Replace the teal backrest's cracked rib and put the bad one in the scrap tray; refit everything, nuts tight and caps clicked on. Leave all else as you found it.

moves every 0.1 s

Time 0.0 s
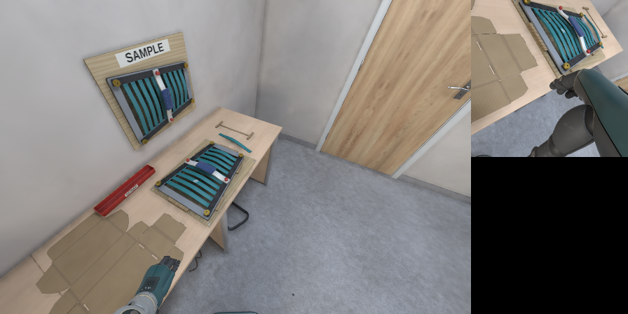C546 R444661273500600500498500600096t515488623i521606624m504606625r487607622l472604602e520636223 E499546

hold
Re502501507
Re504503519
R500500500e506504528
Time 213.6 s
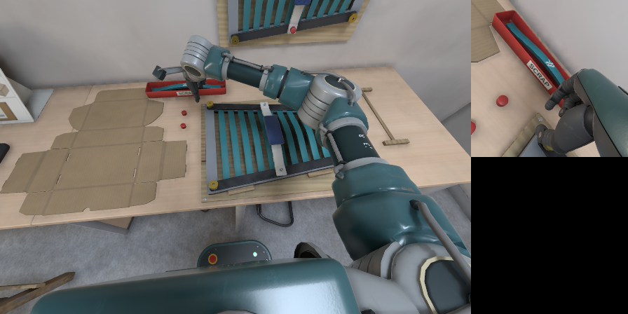C560 R461613380500600499461501592012t516528623i516566624m506543573r490540566l478539559e546567323 E494560

R457518493501503500500t499494501i499505501
R471523495t499491502
R483523497
R494515499501501500500
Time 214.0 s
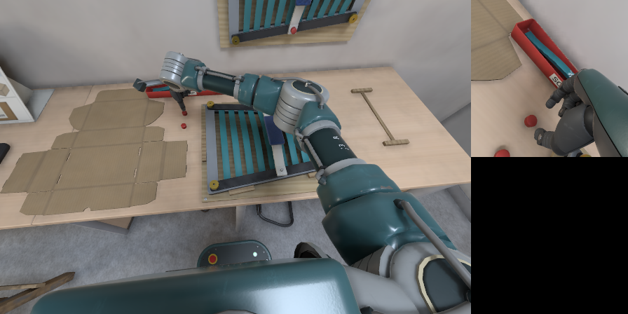C560 R448621379501600500463500593020t515523624i515571625m506543575r490540566l478539559e533570322 E494560

hold
hold
hold
hold
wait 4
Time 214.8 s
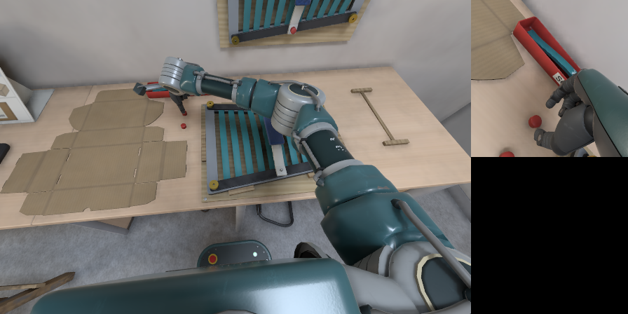C560 R448623378500600500464500593020t515522625i515571625m506543575r490540566l478539559e533571322 E494560

R501506501
R501512501t500502500
R501515501499500500500i500499500
R499512499t500503500i500498500
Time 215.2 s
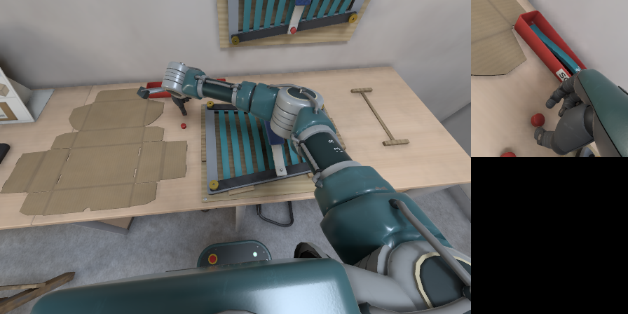C560 R448628379500600500464500593019t515524625i515571625m506543575r490540566l478539559e532573321 E494560

R499510499t500504499i500497499m500500499
R499508498t501509498i501492498m500500497r500500498l501500499
R500506499t500502500i500499500m500501500r500500499l501500500
R500505499t500505499i500496500m500500499r500500499l501500499
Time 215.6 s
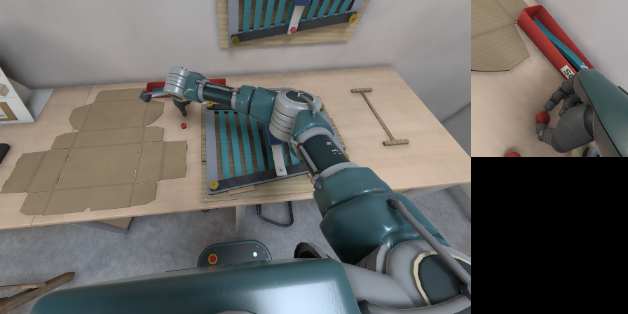C560 R448631379500600500464501593011t515529624i516566625m507544573r490540565l479539559e532575321 E494560

Rt499495501i499503501m500500502r500500501l500500501
Rt500496501
hold
Rt500505500i500496500
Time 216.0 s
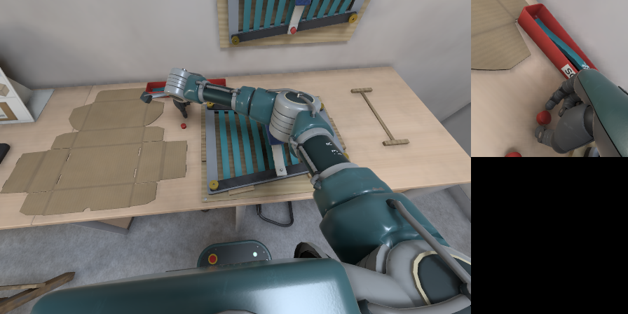C560 R448631379500600500464501593015t515526625i515568625m507543575r490540566l479539560e532576321 E494560

Ri500496500
Rt500506500i500496500
Rt500504500i500496500
Rt500504500i500496500
Rt500502499i500498499
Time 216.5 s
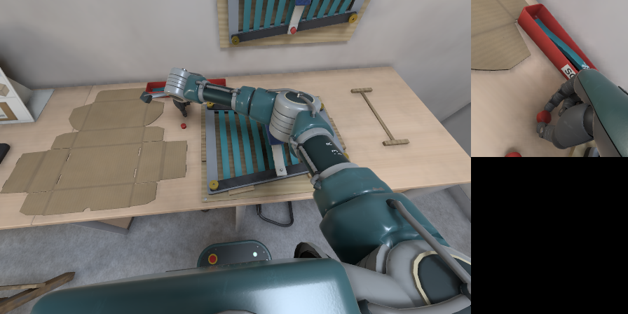C560 R448631379500600500464500593007t515532625i515564626m507543575r490540566l479539560e532576321 E494560

Rt501508498i501493498m500500498r500500498l500500498
Rt501513496i502488496m500500497r500500497l501500497
Rt501514496i502487496m500500497r500500497
Ri502486496m500500497r500500497l501501497
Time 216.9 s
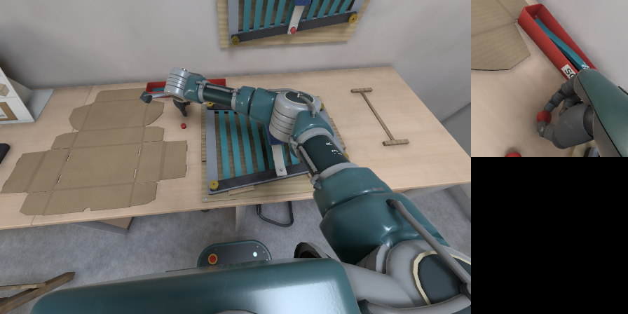C560 R448631379500600500464500593005t515533624i515563625m507543572r490540563l479539557e532576321 E494560

Rm500500497r500500497
Ri502487496m500500497r500500497l500500498
Rt502514495m500500497r500500497l500500498
hold
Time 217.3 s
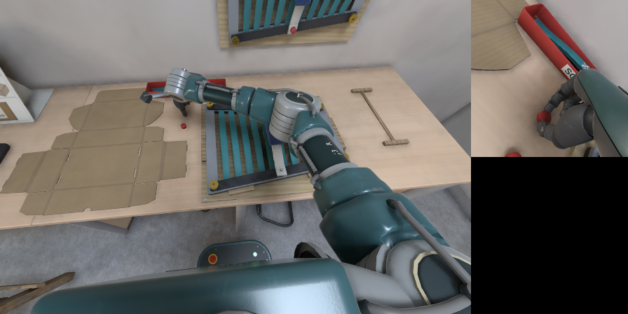C560 R448631379500600500464500593005t515533624i515562625m507544568r490540559l479540554e532576321 E494560

Rm500500497r500501497l500501498
R499498499
R499494499m500500497l500501498
R499489499m500500497r499501499
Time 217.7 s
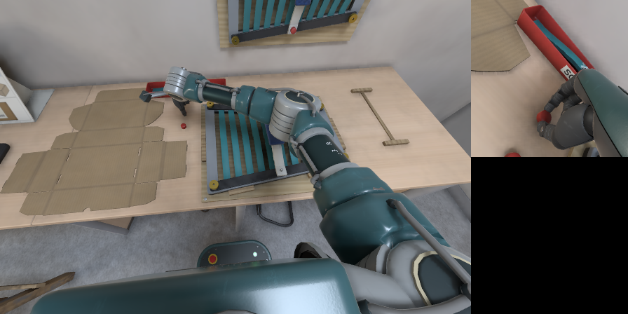C560 R448630379500600500464500593005t515533624i515562625m507544565r490541557l478541552e532575321 E494560

R500485499
R504478499500499500500m500501499r500501499l500501499e507488504
R512469499500497500500e517485505
R525465500500493500500e531483505
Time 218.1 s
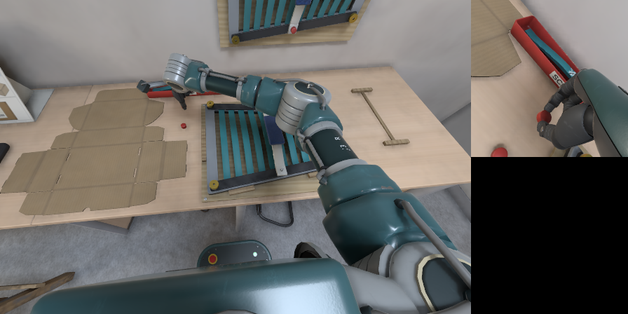C560 R451620379500600500461500592005t515533624i515562625m507545563r490542556l478542551e535571322 E494560

R540467500500489500500e545484503
R551473500500486500500
R556479500500484500500
R557485500499483500500
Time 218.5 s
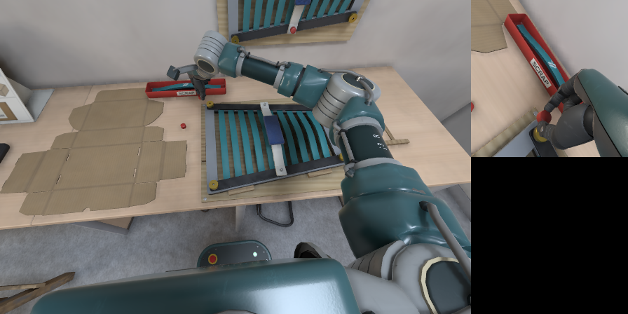C560 R469610379500600501446500584005t515534624i515563625m507545563r490542556l478542551e556566322 E494560

R558489501499483500500
R559492501500483500500e550495483
R559494500500483500500
R559496500500483500500
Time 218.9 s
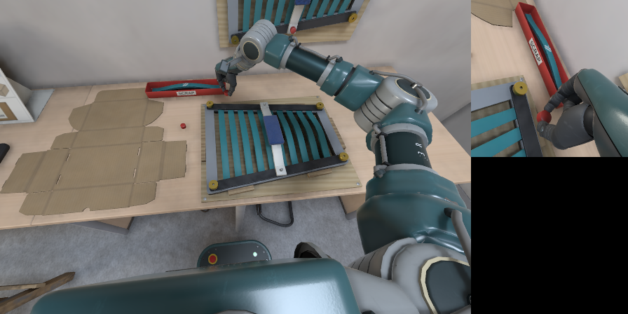C560 R495606379500600501426499567005t515534624i515563625m507545563r490542556l478542551e576564315 E494560

R559499500499483500500
R559502501499484500500
R558503500500484500500
R551507500500485500500
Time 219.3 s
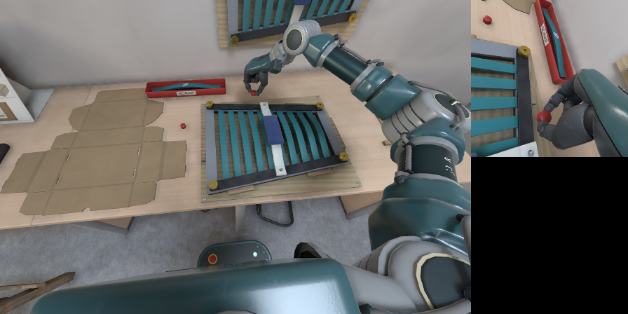C560 R519607380499600501413499549005t515534624i515563625m507545563r490542556l478542551e589565307 E494560

R540511500500488500500
R524511500500492500500e506501495
R510506499e503499498
hold
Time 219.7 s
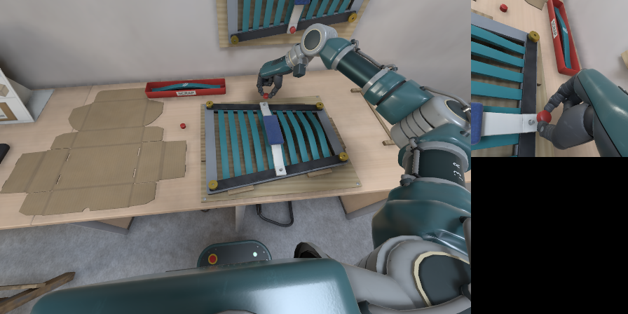C560 R528611380499600500409499541005t515534624i515563625m507545563r490542556l478542551e593566303 E494560

hold
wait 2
R500504499500500499500
R500508499
R500511499
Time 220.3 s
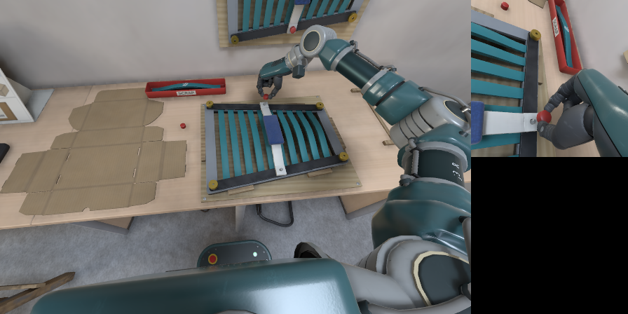C560 R528612380500600500409500541005t515534624i515563625m507545563r490542556l478542551e593567304 E494560

R500511499
R500509499
R499507499
R499505500
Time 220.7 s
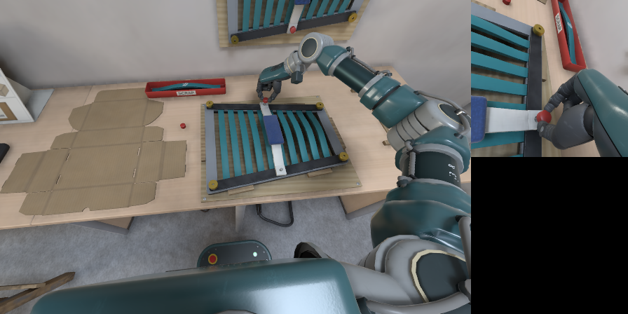C560 R529616380500600500409500541005t515534624i515563625m507545563r490542556l478542551e592568303 E494560

R499504499
R499503499
R499503499
R499503499
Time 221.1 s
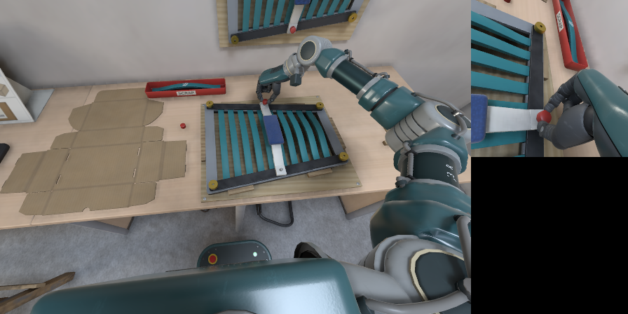C560 R528618380500600500409500541005t515534624i515563625m507545563r490542556l478542551e592569303 E494560

R499502499
R499502498
R499503499
hold
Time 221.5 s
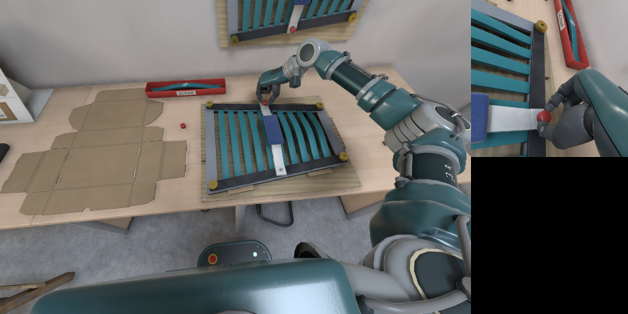C560 R528619380500600500409500541005t515534624i515563625m507545563r490542556l478542551e592570303 E494560

hold
hold
hold
hold
Rt500507498i501493498
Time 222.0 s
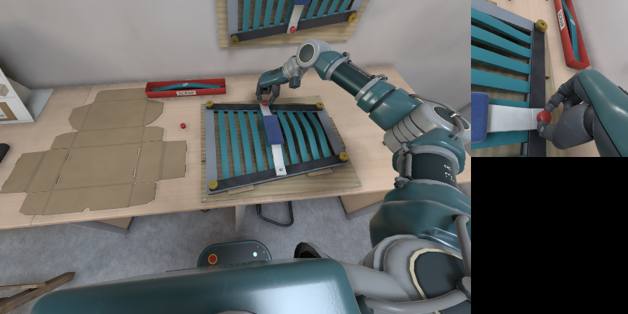C560 R528619380500600500409500541005t515533624i515563625m507545563r490542556l478542551e592570303 E494560

Rt500501500i500499500
Rt500499500i500501500
Rt500499500i500502500
Rt500498500i500502500
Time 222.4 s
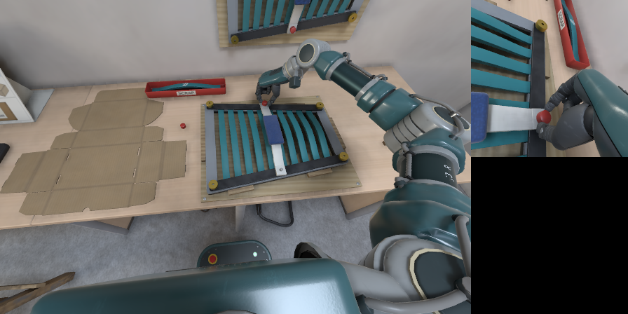C560 R528619380500600500409500541009t515531624i515565625m507545563r490542556l478542551e592570303 E494560

Rt500497500i500502500
Rt500495500i500503500m500500502r500500503l500498503
Rt500495500m500500506r500499504l500499503
Rm499500506r500498507l501498506
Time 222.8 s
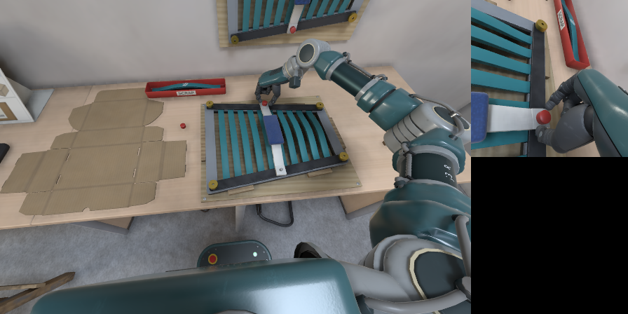C560 R528619380500600500409500541015t515526624i515568625m507544567r490541559l478541553e592570303 E494560

Rm499500506l501499503
Rm500500502r500500504l500500502
Rm500500502r500500502l500500502
Rm500500502r500500502
hold
Rm500500502l500500502
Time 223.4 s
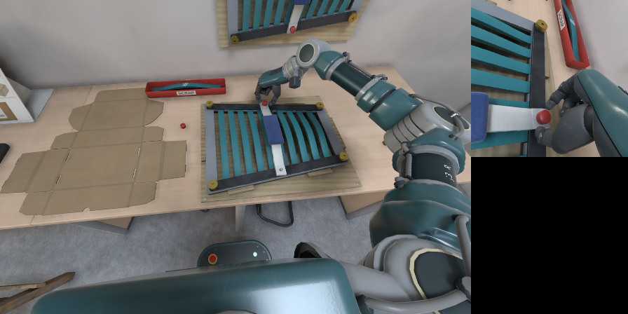C560 R528619380500600500409500541016t515525624i515568625m506544572r490540565l478540558e592570303 E494560

R500497499m500500502
R500492498r500500501
R499488498
R499487499
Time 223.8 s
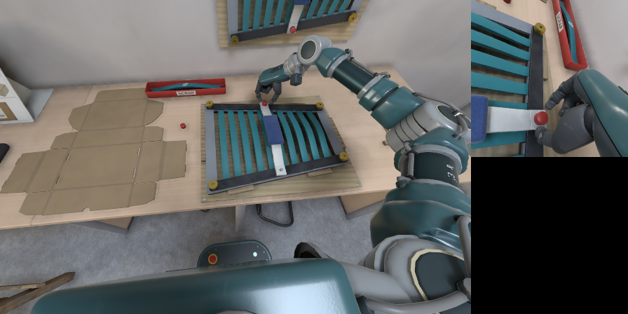C560 R528616380500600500409500541016t515525624i515568625m506544574r490540566l478540559e592569303 E494560

R502490499
R506495497
R510499494
R511501492
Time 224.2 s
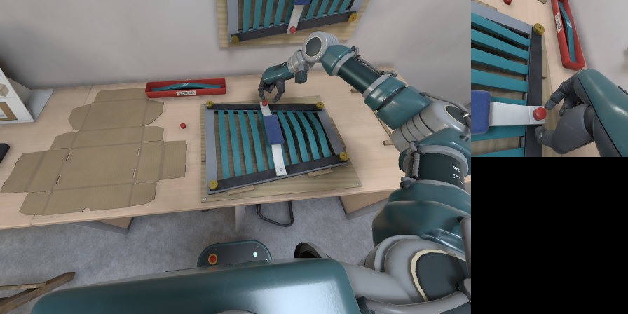C560 R531615379500600500409500541016t515525624i515568625m506544574r490540566l478540559e594568302 E494560

R508502493
R503503496
R500504499
R499505500
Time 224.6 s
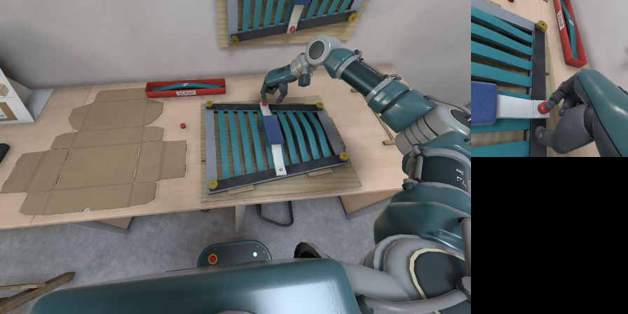C560 R533616378500600500409500541016t515525624i515568625m506544574r490540566l478540559e596568300 E494560

R499505499
R499506499
R500508498
R500510499
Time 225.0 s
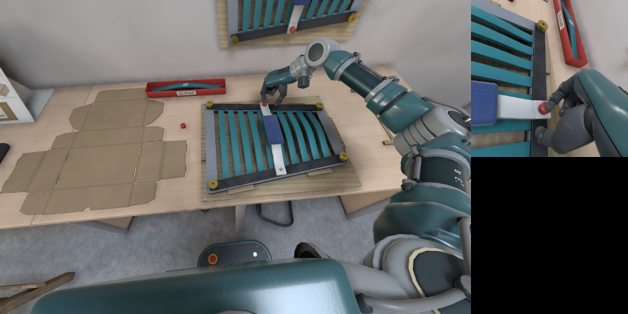C560 R533617378499600501409499541015t515525624i516567625m506544574r490540566l478540559e596569301 E494560

R500510499
Ri499503501
hold
Ri498505501
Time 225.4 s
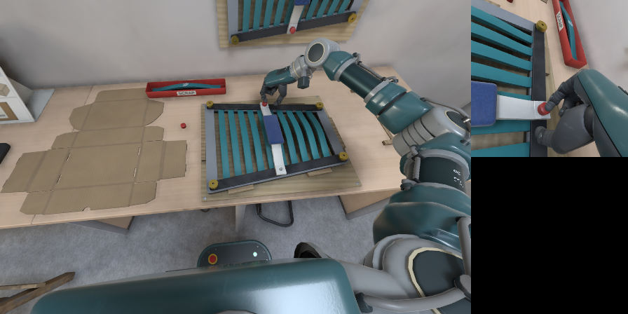C560 R533617379498600501409498541014t515525624i516565624m506544574r490540566l478540559e595570301 E494560

R501507498
R501503498i498506502
R501498498i499506502
R500494498i499506502
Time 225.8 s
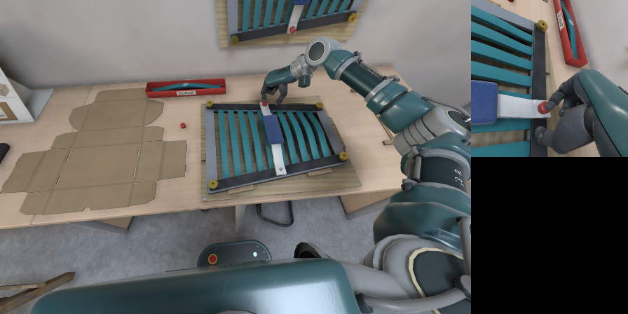C560 R533617378499600500409499541017t515525624i514569626m506544574r490540566l478540559e595569301 E494560

R499493499i499505501
R499494498i500500499
Ri501497499
Ri501497499
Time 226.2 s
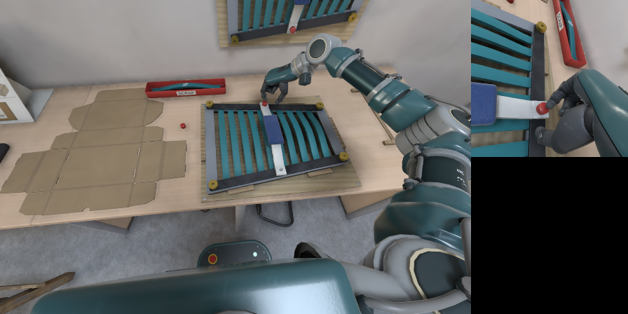C560 R533615378500600500409500541017t515525624i515570626m506544574r490540566l478540559e596568300 E494560

R499499499
hold
hold
R498499499
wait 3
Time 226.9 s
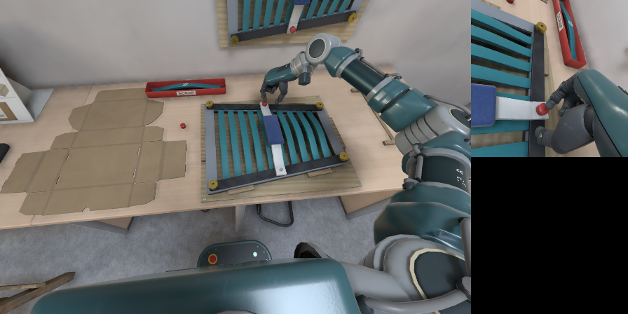C560 R533615378500600500409500541016t515525624i515569625m506544574r490540566l478540559e596568300 E494560

R499493499
R499487498e501492501
R500481499
R497480498t501497500i500503500
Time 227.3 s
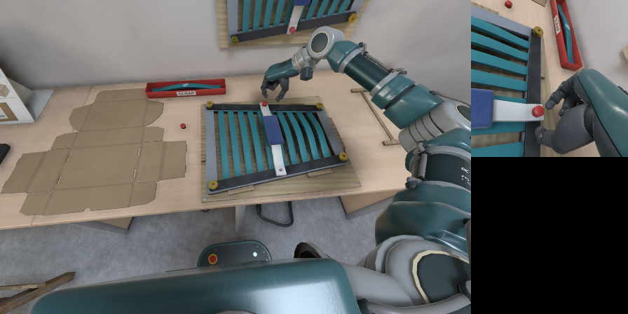C560 R533611378500600500409500541016t515525624i515569625m506544574r490540566l478540559e596566301 E494560

R482483495
R465488492t500497500
R450494489
R442497488
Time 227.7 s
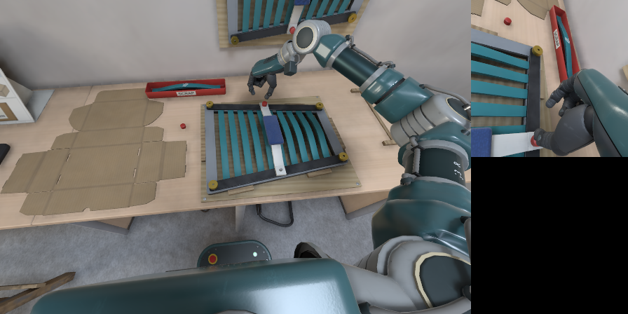C560 R518606375500600500409500541021t515522624i515572625m506544574r490540566l478540559e592565304 E494560

R439500486e476499519
R439503486
R440504486
R440506486500500500500
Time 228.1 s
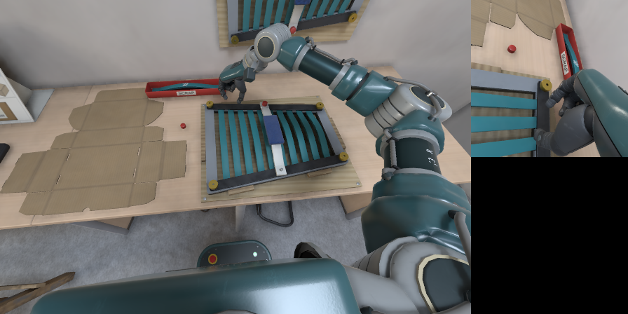C560 R494607370500600500409500541021t515522624i515572625m506544574r490540566l478540559e582565312 E494560

R440507487
R440509487
R441510487e459504515
R442513486e458504513
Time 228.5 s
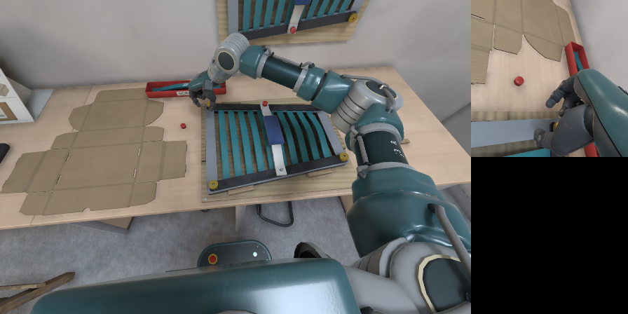C560 R470611365500600499409500541021t515522624i515572625m506544574r490540566l478540559e566568319 E494560

R443516487
R447520487
R459523490
R473523493
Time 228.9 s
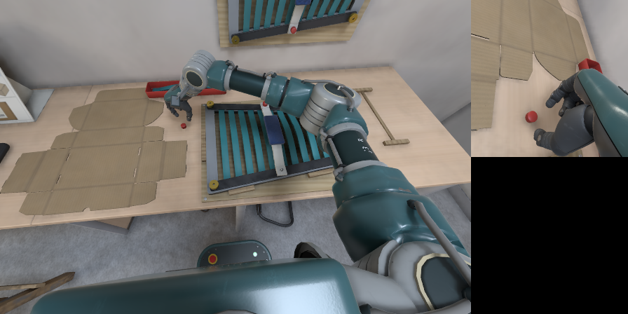C560 R451620361500600499409501540021t515522624i515572625m506544574r490540566l478540559e550571322 E494560

R487515497
hold
R500500499
hold
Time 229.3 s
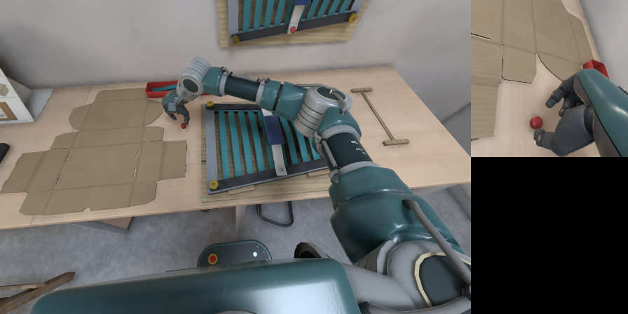C560 R449623361500600500409500541021t515522624i515572625m506544574r490540566l478540559e547573321 E494560

hold
hold
R499506502
R500513504t500502500i500498500
R500515503t500505499i500496499m500499500r500500499
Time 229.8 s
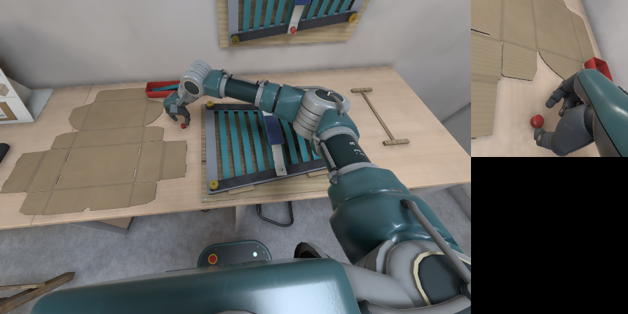C560 R450626362500600500409500541020t515523624i515571625m506544574r490540566l478540559e547575321 E494560

R500512500501500500500t500503500i500498500r499500500
R499509499t500502500i500498500
R499508499t500505499i500494499m500500499r500500499l501500499
R499507499t499500500i500499500m500500501r501500500l501499500
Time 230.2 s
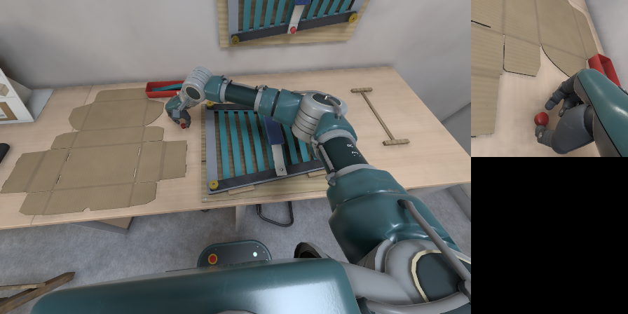C560 R449630362500600500409500540012t515528624i516566625m506543573r490540566l479540559e546577320 E494560

R500506499t500505499i500495499m500500499r500500499l501500499
R500503499t500497501i499503501m500500501r500500501l500500501
hold
Rt500497501
Rt500505500i500495500
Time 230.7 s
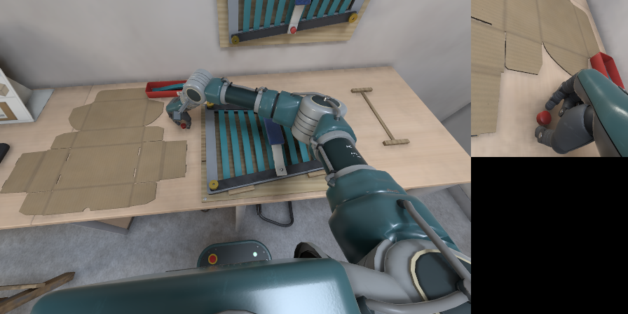C560 R450631362500600500409500540015t515526624i515568626m507543574r490540566l479539560e546578320 E494560

hold
Rt500506500i501494500
Rt500504500i501494500
Rt500501499i500497499
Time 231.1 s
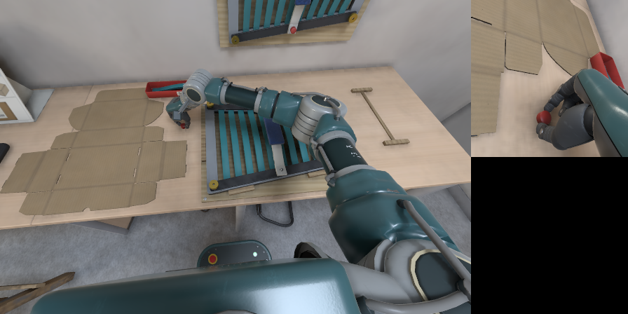C560 R450631362500600500409500541008t515531625i515564626m507543574r490540566l479539560e546578320 E494560

Rt501506498i501492497m500500498r500500498l500500498
Rt501512496i502488496m500500497r500500497
Rt501515496i502488496m500500497r500500497l501500497
Ri502488496m500500497r500500497
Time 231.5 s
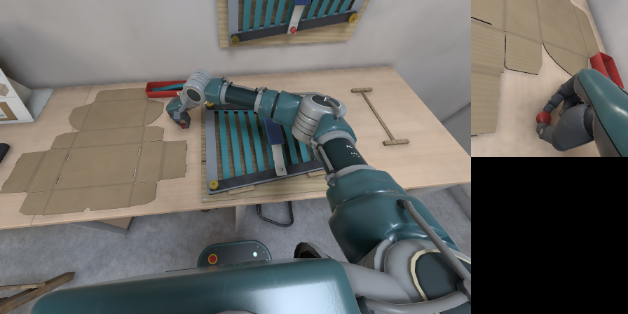C560 R450631362500600500409500541006t515531624i516561625m507543572r490540564l479539558e546578320 E494560

Rt502514496m500500497r500500497l501501497
Rm500500497r500500497
Rm500500497r500500497l500500498
Rm500500497r500500497l500500498
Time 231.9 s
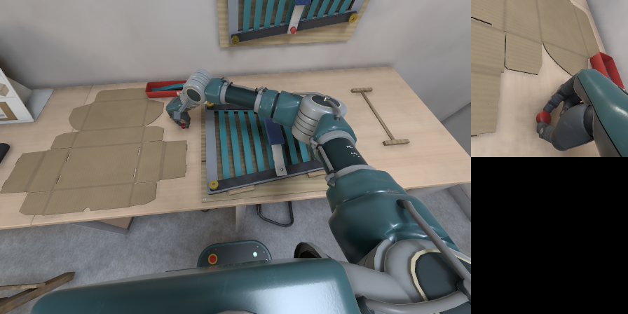C560 R450631362500600500409500541006t515532624i516561625m507543569r490540561l479540555e546578320 E494560

hold
Rm500500497r500501498l500501498
R499498499
R499494499
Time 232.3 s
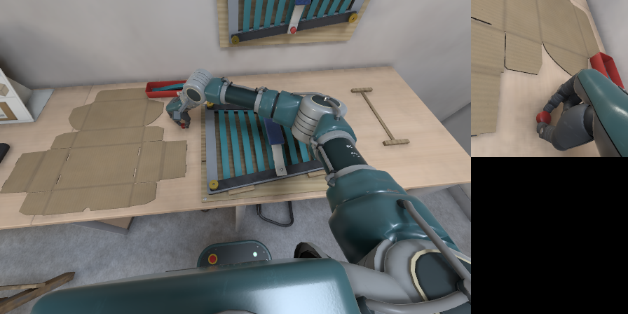C560 R450631362500600500409500541006t515532624i516561625m507544564r491541558l479541552e546578320 E494560

R499489499m500501498r499501499l500501499
R499485499e500490503
R504478496
R512469491500498499500r500501499l500500499
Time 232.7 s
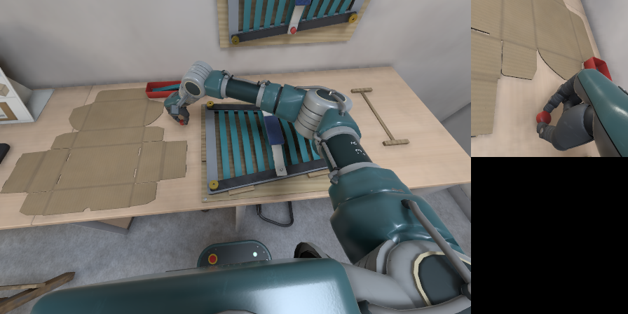C560 R450625362500600500409500541006t515532624i516561625m507545563r490541557l478542552e547574321 E494560

R525465483500495499500
R538468476500493500500
R548475471500492500500
R552481468499491500500e554491485
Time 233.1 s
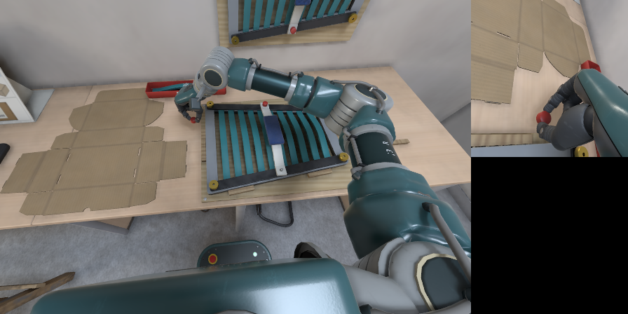C560 R466612352500600501405499532006t515532624i516561625m507545563r490542556l478542551e563570319 E494560

R552485467499490500500
R552488467499490499500
R553491466499490499500
R554494466499490499500
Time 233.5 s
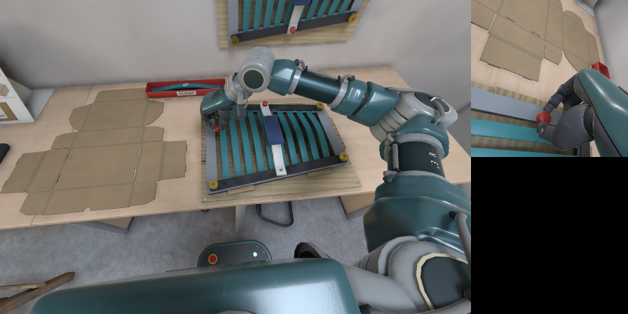C560 R485607340500600501402500520006t515532624i516561625m507545563r490542556l478542551e585567310 E494560

R554496466499490500500
R554497466499490500500
R554498466499490499500t503514496r500501500e545489455
R554500466499490499500e542486451
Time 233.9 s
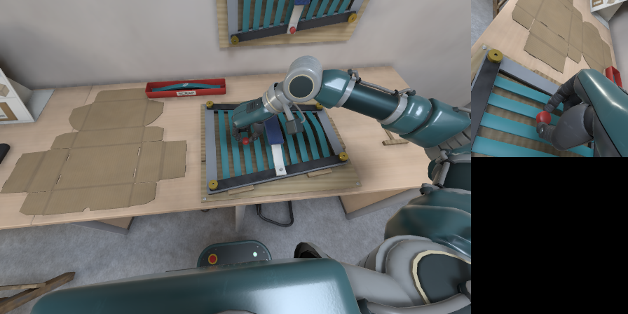C560 R510605325500600501400500505006t516532624i516561625m507545563r490542556l478542551e604564293 E494560

R554502467499490500500
R553505467499490500500
R548508470499491499500
R538511476499493499500
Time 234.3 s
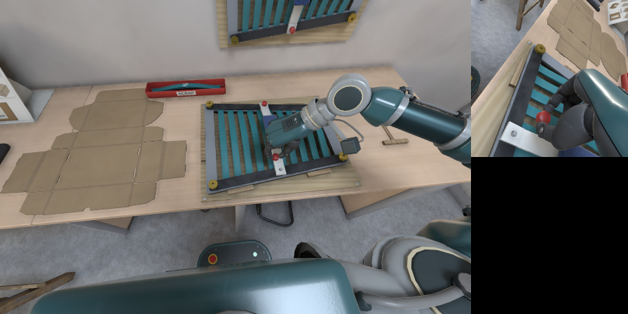C560 R528607314500600501400500494006t516532624i516561625m507545563r490543556l478542551e617558272 E494560

R524510485499496500500
R511506493499498500500
R502502497
hold
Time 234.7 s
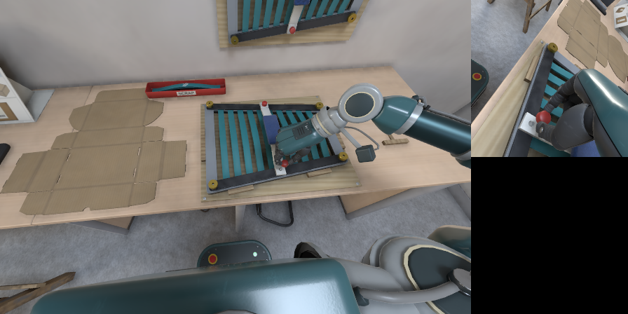C560 R534610310500600500401500490006t516532624i516561625m507545563r490543556l478542551e620556265 E494560

hold
R499505500
R500511502
R500514501
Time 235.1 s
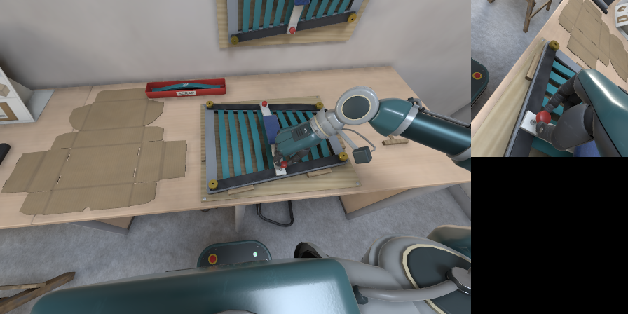C560 R534613310500600500401500490006t516532624i516561625m507545563r490543556l478542551e619557266 E494560

R500512500
R499510499501500500500
R499508499
R499506499
